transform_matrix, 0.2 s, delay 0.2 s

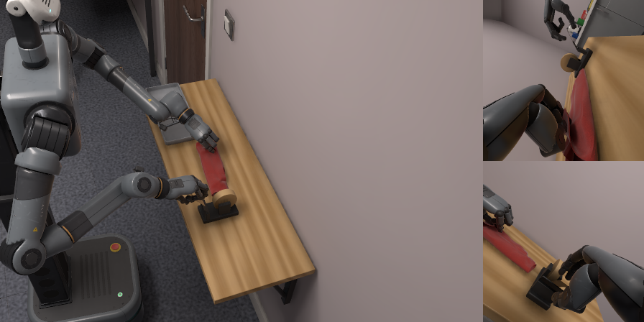R 438 -217 977, 37 4 -93, 92 11 37, 34, tips 17 21 124, 26 72 125, 6 72 125, -13 40 67. L 558 49 898, 58 -22 -78, -21 89 -41, 0, tips 23 -44 81, 23 -47 124, 6 -44 75, -13 -41 67. Base. Camera 254 -1188 2254, 22 63 -74, 97 -24 7
right matrix: -0.120 0.921 0.372 0.438 0.993 0.113 0.040 -0.217 -0.006 0.374 -0.928 0.977; gripper: 0.034; thumb: 0.017 0.021 0.124; index: 0.026 0.072 0.125; middle: 0.006 0.072 0.125; ring: -0.013 0.040 0.067
left matrix: -0.784 -0.214 0.583 0.558 -0.405 0.887 -0.220 0.049 -0.470 -0.408 -0.782 0.898; gripper: 0.000; thumb: 0.023 -0.044 0.081; index: 0.023 -0.047 0.124; middle: 0.006 -0.044 0.075; ring: -0.013 -0.041 0.067
base: 0.000 0.000 0.000

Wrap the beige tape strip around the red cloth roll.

right matrix: -0.120 0.921 0.371 0.438 0.993 0.113 0.040 -0.217 -0.005 0.373 -0.928 0.978; gripper: 0.022; thumb: 0.017 0.027 0.124; index: 0.025 0.064 0.125; middle: 0.006 0.065 0.125
left matrix: -0.784 -0.214 0.583 0.558 -0.405 0.887 -0.220 0.049 -0.470 -0.408 -0.783 0.898; thumb: 0.024 -0.044 0.080; index: 0.024 -0.047 0.124; ring: -0.013 -0.041 0.066
